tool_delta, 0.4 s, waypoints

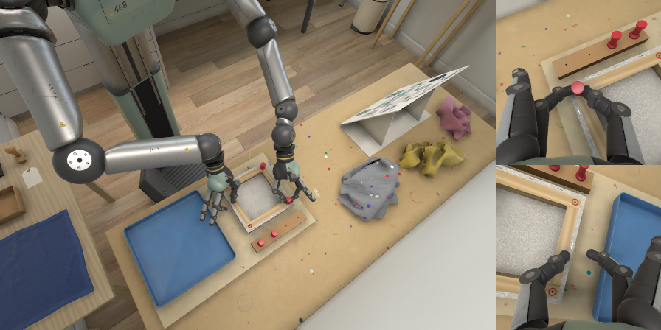R -20 866 287, 26 83 -49, -63 -24 -74, 25, tips 0 -22 145, 23 103 129, 0 21 147, -23 103 129. L 191 870 312, 16 72 -67, -99 11 -11, 6, tips 0 12 143, 23 -84 143, 0 -12 145, -23 -84 143. Camera 1751, 5 89 45, 100 -5 0

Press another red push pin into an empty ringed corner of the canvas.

R497500504500500499501t500499500i500500501m500500500r500500501 L483503511499497500494t500474485i500494496m500541471r500494496
